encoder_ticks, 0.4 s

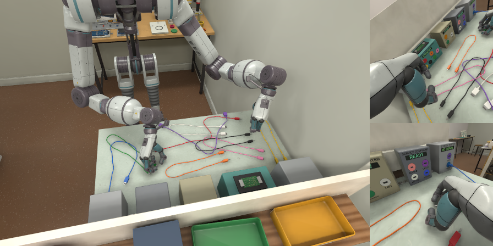R joints 31 13 -50 102 -22 -80 113, 658 49 3, 44 37 -82, 65 -76 1, 10, tips 24 37 133, 26 80 135, 9 54 92. L joints 26 33 21 101 53 -92 -31, 612 515 160, -1 -1 -100, -90 43 1, 12, tips 24 -35 133, 26 -81 135, 9 -54 93. Torso joints 536. Base. Camera 1180 28 943, -63 17 -76, 21 98 4
2406,2199,1484,3210,1797,1138,3332,10,24,37,133,26,80,135,9,54,92,2341,2428,2284,3202,2650,999,1697,12,24,-35,133,26,-81,135,9,-54,93,536,0,0,2048

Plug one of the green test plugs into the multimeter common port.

2393,2222,1481,3232,1800,1139,3341,10,24,37,133,26,80,135,9,55,94,2343,2428,2284,3202,2650,999,1698,12,24,-35,133,26,-82,135,9,-54,93,536,0,0,2048
